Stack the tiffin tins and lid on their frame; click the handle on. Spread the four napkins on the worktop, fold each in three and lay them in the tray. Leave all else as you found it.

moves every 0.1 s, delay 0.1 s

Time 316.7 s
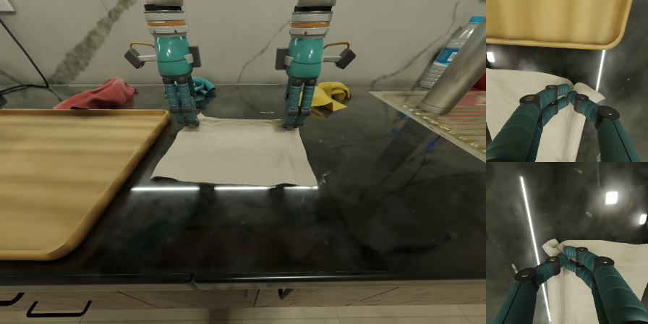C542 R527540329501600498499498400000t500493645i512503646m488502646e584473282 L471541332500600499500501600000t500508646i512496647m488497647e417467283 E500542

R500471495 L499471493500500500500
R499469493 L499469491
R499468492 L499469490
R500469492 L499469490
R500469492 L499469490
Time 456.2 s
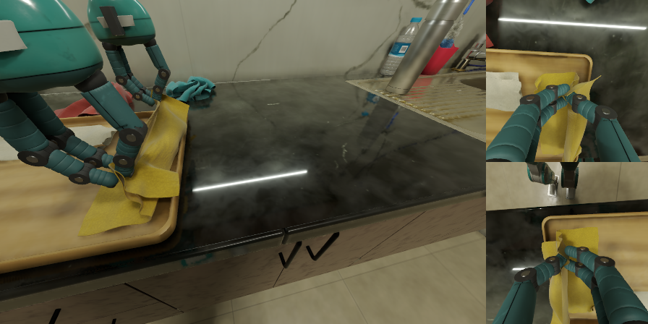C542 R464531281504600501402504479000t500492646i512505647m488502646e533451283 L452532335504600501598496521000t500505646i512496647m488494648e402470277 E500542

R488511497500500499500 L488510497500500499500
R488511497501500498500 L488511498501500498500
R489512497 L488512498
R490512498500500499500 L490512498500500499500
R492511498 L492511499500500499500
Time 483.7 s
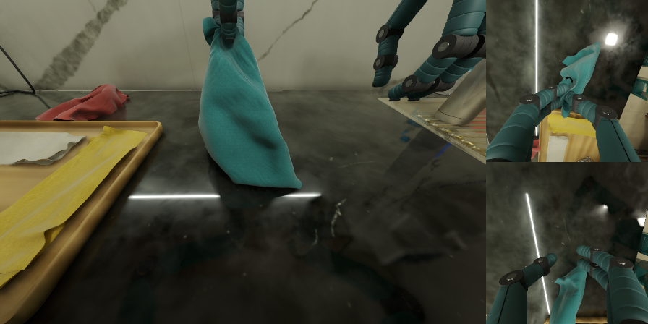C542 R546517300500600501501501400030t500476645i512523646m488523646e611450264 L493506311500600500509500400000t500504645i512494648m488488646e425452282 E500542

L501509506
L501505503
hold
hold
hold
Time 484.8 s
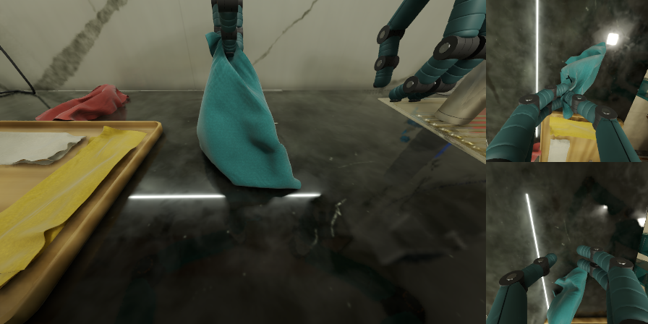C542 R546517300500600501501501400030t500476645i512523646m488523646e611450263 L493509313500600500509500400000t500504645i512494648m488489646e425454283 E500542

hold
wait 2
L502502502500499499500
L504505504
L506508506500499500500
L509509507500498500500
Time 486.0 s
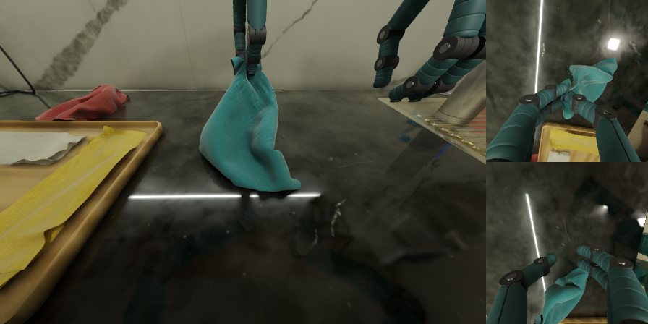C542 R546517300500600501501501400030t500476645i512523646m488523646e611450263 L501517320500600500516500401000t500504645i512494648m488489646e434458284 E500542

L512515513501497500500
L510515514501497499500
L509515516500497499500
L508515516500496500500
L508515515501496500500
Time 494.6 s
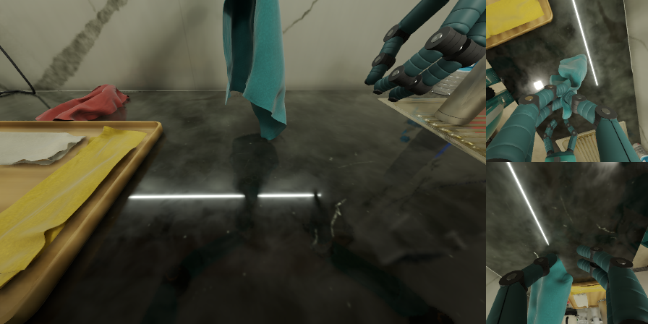C542 R544516302466594505483500401030t500476645i512523646m488523646e622453253 L499482327500600500539500592000t500504645i512494648m488490645e442437280 E500542

L499500500500488500500
L499500500500487500500
L499500500500487500500
L499500500499487500500
L499500500499488500500
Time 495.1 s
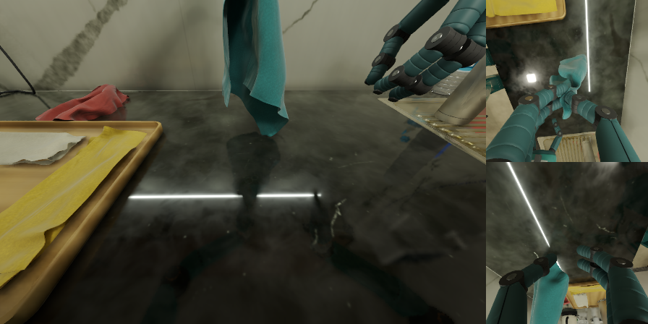C542 R544516302466594505483500401030t500476645i512523646m488523646e622453253 L498482327500600501513499599000t500504645i512494648m488490645e441436280 E500542

L499500500500488500500
L499500500500487500500
L499500500500487500500
L499500500500487500500
L499500500500487500500
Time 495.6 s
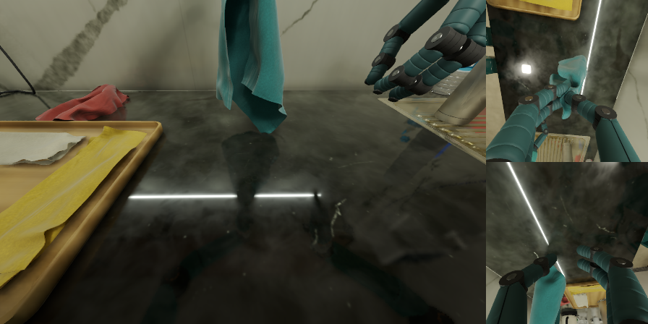C542 R544516302466594505483500401030t500476645i512523646m488523646e622453253 L497482327500600500488500599000t500504645i512494648m488490645e441436280 E500542

L499500500500488500500
L499500500500488500500
L500500500500487500500
L500500500500487500500
L499500500500488500500
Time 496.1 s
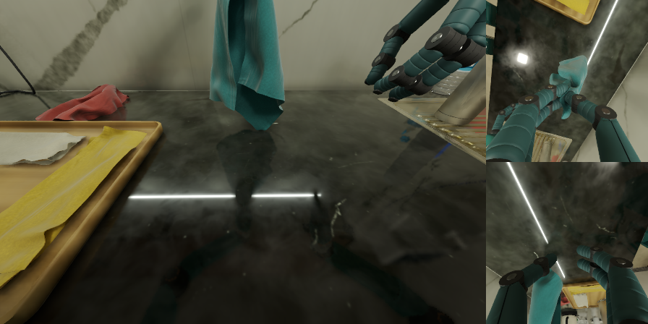C542 R544516302466594505483500401030t500476645i512523646m488523646e622453253 L497482327500600500467500594000t500504645i512494648m488490645e441435280 E500542

L499499500500488500500
L499499500500487500500
L499500500500487500500
L499500500500487499500
L499500500500487499500
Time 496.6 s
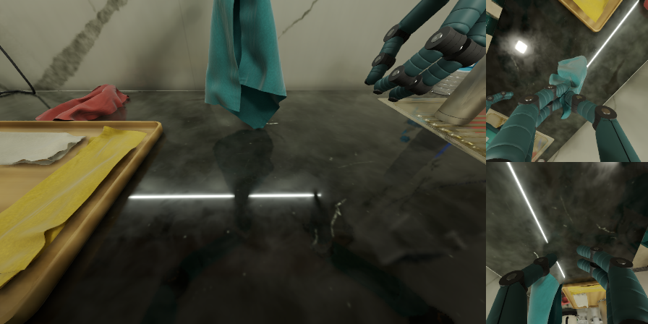C542 R544516302466594505483500401030t500476645i512523646m488523646e622453253 L497482327500600500443499582000t500504645i512494648m488490645e440434279 E500542

L499500500500488500500
L499500500500491500500
L499499500500493500500
hold
hold
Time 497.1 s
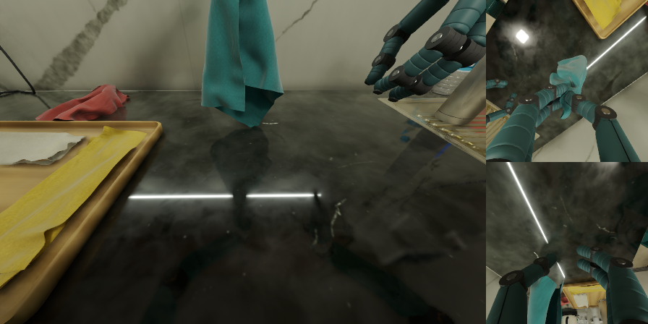C542 R544516302466594505483500401030t500476645i512523646m488523646e622453253 L496481327500600501429500571000t500504645i512494648m488490645e439434279 E500542

hold
hold
hold
hold
hold
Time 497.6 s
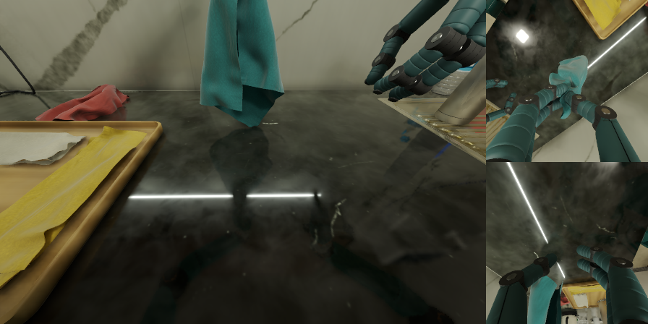C542 R544516302466594505483500401030t500476645i512523646m488523646e622453253 L496481327500600501429500571000t500504645i512494648m488490645e439434279 E500542

hold
hold
hold
L500500500500499500500
hold
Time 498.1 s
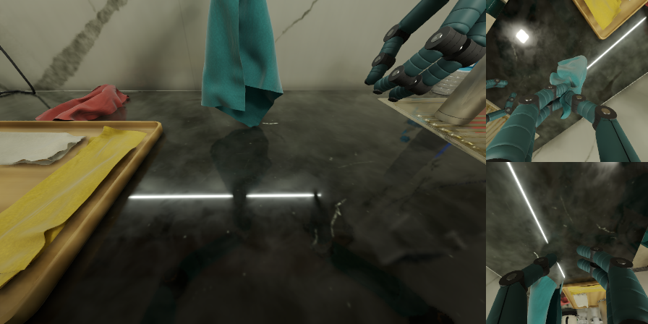C542 R544516302466594505483500401030t500476645i512523646m488523646e622453253 L496481327500600500429500570000t500504645i512494648m488490645e439434279 E500542

hold
hold
hold
hold
hold
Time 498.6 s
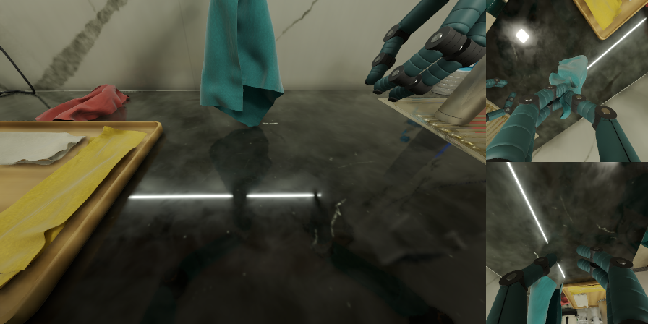C542 R544516302466594505483500401030t500476645i512523646m488523646e622453253 L496481327500600500429500570000t500504645i512494648m488490645e439434279 E500542

hold
hold
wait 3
R499500500i500499500
R498500500501501501500t500502500i500498500m500499500
R496500500501502503500t500508498i500494499m500495499
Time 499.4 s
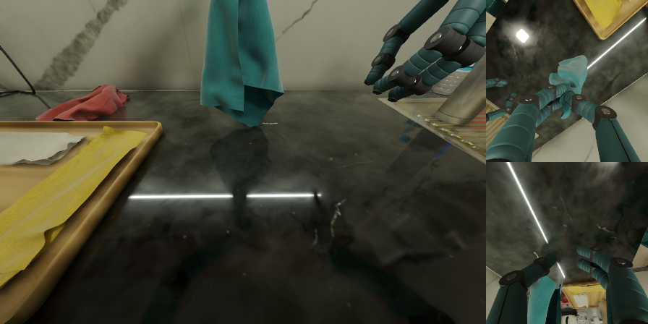C542 R544516302466594505483500401030t500476645i512523646m488523646e621453253 L496481327500600501429500570000t500504645i512494648m488490645e439434279 E500542

R494501500502502505500t500503500i500498500m500498500
R492501501502502506500t500499500i500501500m500500501
R490501501502503508500t500496501 L500499500
R487502501503503510500
R487502501504504510500 L501499499
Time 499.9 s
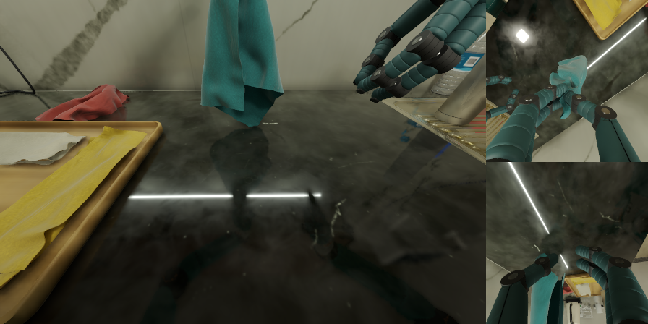C542 R539517303456589511478501402027t500478645i512521646m488522647e623455251 L496481327500600500429500570000t500504645i512494648m488490645e439434279 E500542

R487502500504504510500 L501499499
R487502500503504510500 L500499500
R487502501503504510500 L500499500
R487502501503503510500 L500499500
R486502501504503510500 L500499500
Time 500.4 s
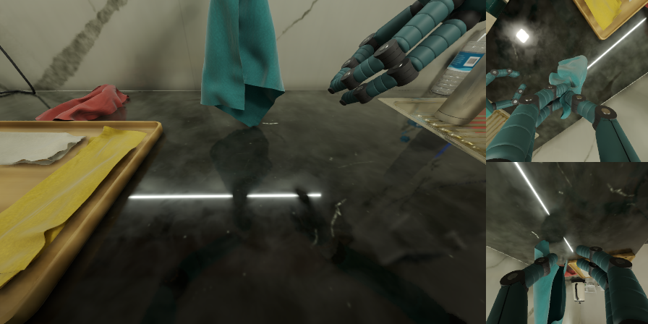C542 R532518303442579519471502404028t500477645i512522646m488522647e625459249 L496481327500600501429500570000t500504645i512494648m488490645e440434279 E500542

R486502501504504510500 L500499500
R486502500503504510500
R487502501503504510500e501506500 L500499500
R487502502503504510500e500507500
R487502501504504510500e500510500 L499499500
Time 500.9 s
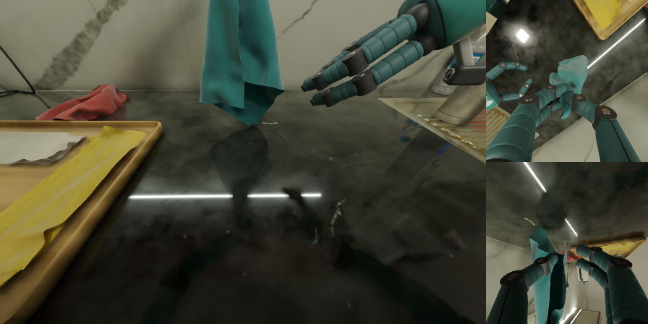C542 R524518304429564529463502407028t500477645i512522646m488522647e626463248 L496480327500600500429500570000t500504645i512494648m488490645e440433279 E500542

R486502501504504510500 L500498500
R486505500503503510500 L500501500
R487502502504503510500
R487504503504504510500 L500498500
R487505504504504510500 L500499500
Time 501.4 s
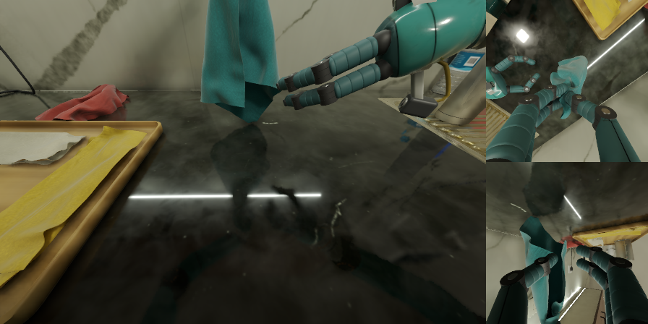C542 R517519305421549537457501410028t500477645i512522646m488522647e626472248 L496479327500600501429500570000t500504645i512494648m488490645e440433279 E500542

R488506506505503509500
R489506508506503509500 L500499500
R488506508506504510500
R488507507505504509500 L500499500
R490506506504503508500 L500499500
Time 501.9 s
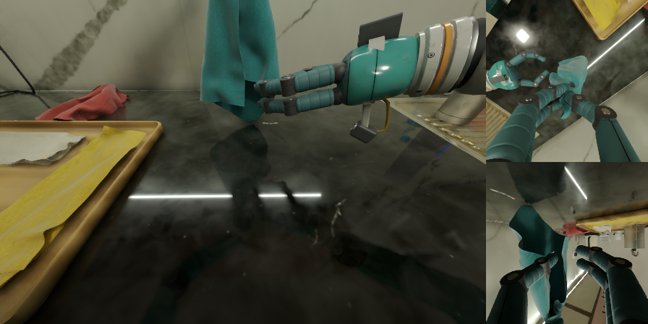C542 R509522309417530546452501413028t500477645i512522646m488522647e622495245 L496479327500600500429500570000t500504645i512494648m488490645e440433279 E500542

R492505505504503507500 L500499500
R494504503503502505500
R496503503502502503500
hold
hold
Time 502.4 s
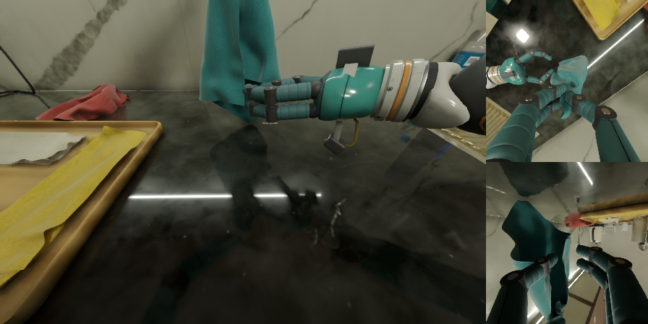C542 R505524311416518552447500415028t500477645i512522646m488522647e617509241 L496479327500600500429500570000t500504645i512494648m488490645e440433279 E500542

hold
hold
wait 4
R497500501
R493501503
R490502506
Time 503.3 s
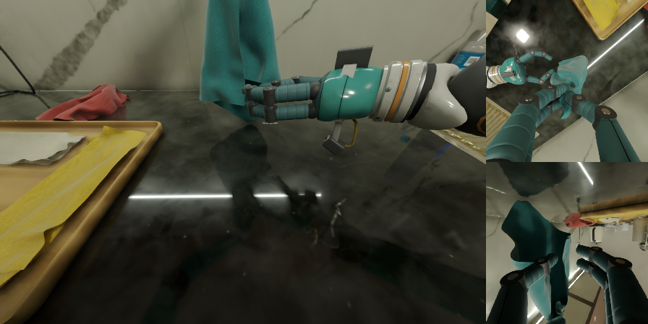C542 R505524312417518552447500415028t500477645i512522646m488522647e616510240 L496479327500600500429500570000t500504645i512494648m488490645e440433279 E500542

R489503507
R487503507
R488502507
R490501506
R493502504
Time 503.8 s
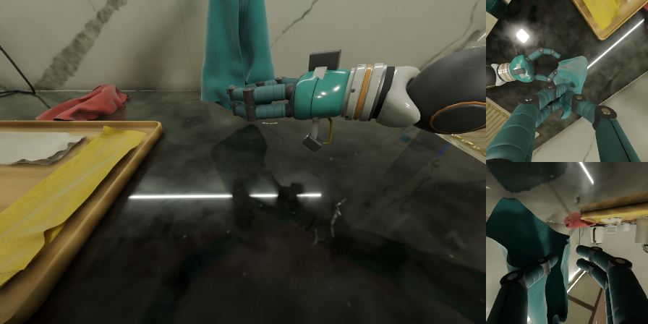C542 R498525315417517552447500415028t500477645i512522646m488522647e610514245 L496479327500600500429500570000t500504645i512494648m488490645e440433279 E500542

R497501502
R499500501
hold
hold
hold
